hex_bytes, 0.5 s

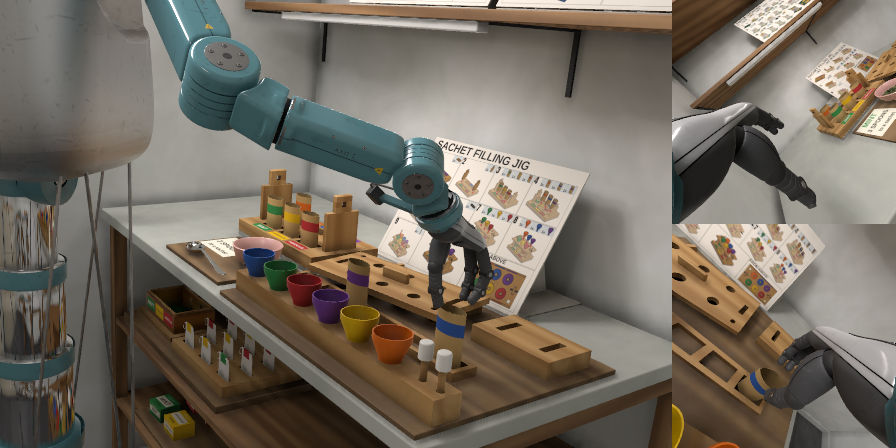R 198 370 1015, 0 100 0, 83 0 56, 42, tips 15 19 125, 21 75 126, 4 75 125. L -473 263 1691, 50 86 14, -83 51 -23, 96, tips 15 12 123, 21 -106 124, 4 -106 125. Base. Camera 495, 2 26 97, 100 -7 0

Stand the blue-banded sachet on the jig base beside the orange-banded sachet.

80080196880280181C905800800800800800800800800800800800800800800800000800800800800800800800800800800800800
